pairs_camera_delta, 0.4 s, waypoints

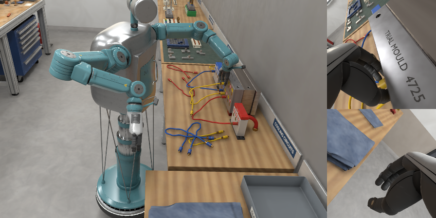R -106 145 1159, -6 84 54, 2 54 -84, 27, tips 15 26 124, 21 68 125, 4 68 125. L 391 -172 1863, 1 85 52, 20 51 -84, 28, tips 16 -25 124, 22 -68 125, 4 -68 125. Base. Camera 987, 6 -84 -54

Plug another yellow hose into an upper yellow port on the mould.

R: position x=+0 y=+0 z=+0 grip=+1 thumb thumb_x=+0 thumb_y=-1 thumb_z=-1 index index_x=+0 index_y=+1 index_z=+0 middle middle_x=+0 middle_y=+0 middle_z=+0 | L: position x=-25 y=+2 z=+6 rotation rx=-0.1 ry=+10.7 rz=+0.4 grip=-1 thumb thumb_x=+0 thumb_y=+0 thumb_z=+0 index index_x=+0 index_y=+1 index_z=+0 middle middle_x=+0 middle_y=+1 middle_z=+0 | base forward=+0 left=+0 turn_left=+0.0
